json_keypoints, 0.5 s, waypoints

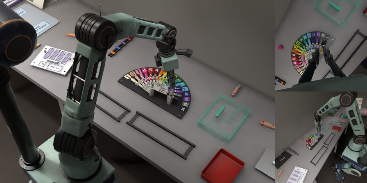R 542 17 146, 14 -10 -98, -57 -82 0, 17. Base. Camera -277 -563 1238, 47 45 -76, 69 -72 0
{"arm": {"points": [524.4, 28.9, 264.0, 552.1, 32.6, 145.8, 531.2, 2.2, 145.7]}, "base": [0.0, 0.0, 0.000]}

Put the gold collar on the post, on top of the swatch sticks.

{"arm": {"points": [502.7, 114.6, 253.7, 527.5, 115.1, 135.4, 511.6, 92.0, 135.3]}, "base": [0.0, 0.1, 0.000]}
